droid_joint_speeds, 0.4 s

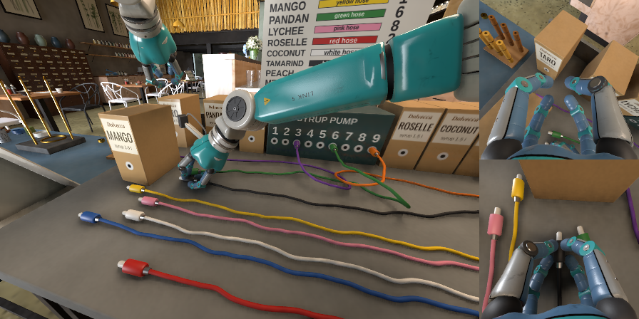R joints 80 7 -88 55 -75 33 -73, 512 154 20, 12 64 -76, 60 -65 -46, 17, tips 0 -11 123, 12 0 124, 0 20 122, -20 0 123. L joints 103 54 -99 99 -125 66 62, 627 224 236, 73 17 -66, 67 -38 64, 25, tips 0 19 123, 19 0 123, 0 -19 123, -20 0 124. Torso joints 447. Base. Head 4 27. Camera 168 7 249, 88 7 -46, 7 -100 0

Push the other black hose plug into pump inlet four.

[0.02, 0.02, 0.00, 0.03, 0.00, 0.00, 0.02, 1.00, 0.000, 0.029, -0.018, -0.045, 0.000, -0.030, 0.000, -0.047, -0.023, 0.049, 0.000, -0.023, 0.00, 0.00, 0.00, 0.00, 0.00, 0.00, 0.00, 0.80, 0.000, 0.000, 0.000, 0.000, 0.000, 0.000, 0.000, 0.000, 0.000, 0.000, 0.000, 0.000, 0.000, 0.000, 0.000, 0.000, 0.00, 0.00]
